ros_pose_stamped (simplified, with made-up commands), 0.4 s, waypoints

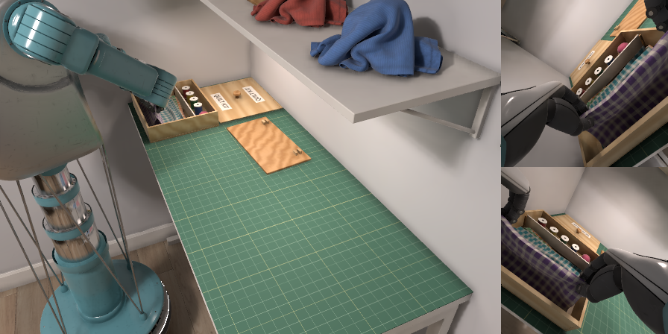R 401 57 904, 9 8 -99, 94 -35 6, 0, tips 15 42 123, 21 55 125, 4 55 124. L 480 242 895, 10 8 -99, -93 35 -7, 0, tips 16 -40 123, 20 -55 125, 4 -55 125. Base. Camera -237 -1108 1587, 54 59 -59, 72 -70 -4
right_pose: {position: {x: 0.4005, y: 0.0565, z: 0.9035}, orientation: {x: -0.819, y: -0.571, z: -0.060, w: 0.006}}
right_gripper: {position: 0.0000}
right_thumb: {thumb_x: 0.0154, thumb_y: 0.0422, thumb_z: 0.1225}
right_index: {index_x: 0.0210, index_y: 0.0553, index_z: 0.1245}
right_middle: {middle_x: 0.0042, middle_y: 0.0550, middle_z: 0.1241}
left_pose: {position: {x: 0.4796, y: 0.2420, z: 0.8955}, orientation: {x: -0.570, y: 0.819, z: 0.002, w: 0.063}}
left_gripper: {position: 0.0001}
left_thumb: {thumb_x: 0.0156, thumb_y: -0.0400, thumb_z: 0.1234}
left_index: {index_x: 0.0205, index_y: -0.0552, index_z: 0.1250}
left_middle: {middle_x: 0.0036, middle_y: -0.0551, middle_z: 0.1245}
base: {forward: 0.0000, left: 0.0000, turn_left: 0.000}

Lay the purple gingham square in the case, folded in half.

right_pose: {position: {x: 0.4130, y: 0.0518, z: 0.8940}, orientation: {x: -0.820, y: -0.569, z: -0.067, w: -0.005}}
right_thumb: {thumb_x: 0.0167, thumb_y: 0.0515, thumb_z: 0.1193}
right_index: {index_x: 0.0204, index_y: 0.0472, index_z: 0.1215}
right_middle: {middle_x: 0.0044, middle_y: 0.0532, middle_z: 0.1231}
left_pose: {position: {x: 0.4909, y: 0.2374, z: 0.8880}, orientation: {x: -0.571, y: 0.819, z: -0.007, w: 0.066}}
left_gripper: {position: 0.0000}
left_thumb: {thumb_x: 0.0170, thumb_y: -0.0530, thumb_z: 0.1185}
left_index: {index_x: 0.0200, index_y: -0.0451, index_z: 0.1210}
left_middle: {middle_x: 0.0039, middle_y: -0.0519, middle_z: 0.1231}
base: {forward: 0.0000, left: -0.0001, turn_left: 0.000}
